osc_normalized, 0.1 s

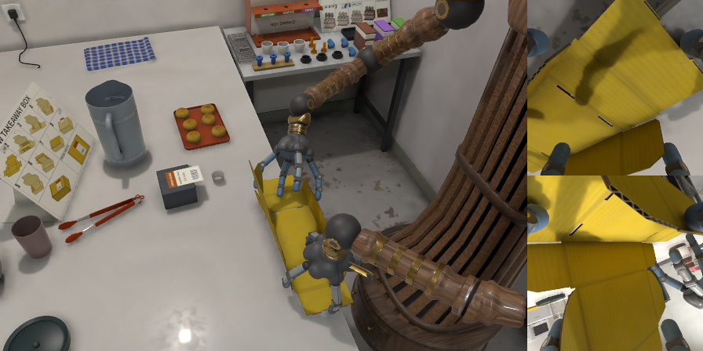R 607 -118 843, 37 72 -59, -5 65 76, 177, tips 0 -97 179, 100 1 179, 0 99 179, -98 0 179. L 601 181 800, 1 -25 -97, -1 97 -25, 174, tips 0 96 179, 97 0 179, 0 -97 179, -97 0 179. Base. Camera 919 797 1836, -18 -70 -69, -97 25 0

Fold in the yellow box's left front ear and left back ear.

[0.000, 0.000, 0.000, 0.000, 0.000, 0.000, -1.00, 0.000, 0.000, 0.000, 0.000, 0.000, 0.000, 0.000, 0.000, 0.000, 0.000, 0.000, 0.000, 0.000, 0.000, 0.000, 0.000, 0.000, 0.000, -0.44, 0.000, -0.065, 0.007, -0.093, 0.000, 0.006, 0.000, 0.094, 0.006, 0.092, 0.001, 0.006, 0.000, 0.000, 0.000]
